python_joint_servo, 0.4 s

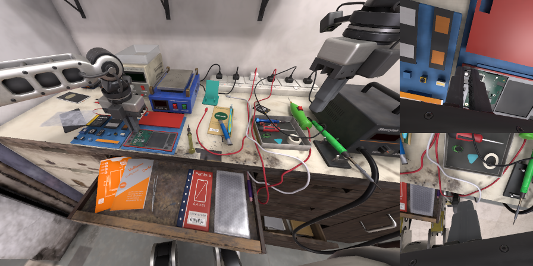R joints 139 70 -110 118 -64 105 39, 330 -300 271, 0 0 -100, 17 -98 0, 0. L joints 96 37 -96 91 -88 88 39, 492 169 116, 4 3 -100, -27 -96 -4, 9. Torso joints 229. Base. Head -8 45. Camera 121 -11 433, 70 -10 -71, -14 -99 0
right.servo_j([2.421, 1.219, -1.927, 2.061, -1.111, 1.834, 0.677])
right.gripper.move(0.000)
left.servo_j([1.674, 0.642, -1.670, 1.596, -1.541, 1.533, 0.673])
left.gripper.move(0.009)
torso.move(0.229)
base.move(0.000, 0.000, 0.000)
head.move(-0.139, 0.785)

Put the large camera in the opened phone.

left.servo_j([1.670, 0.644, -1.671, 1.610, -1.545, 1.529, 0.685])
left.gripper.move(0.008)
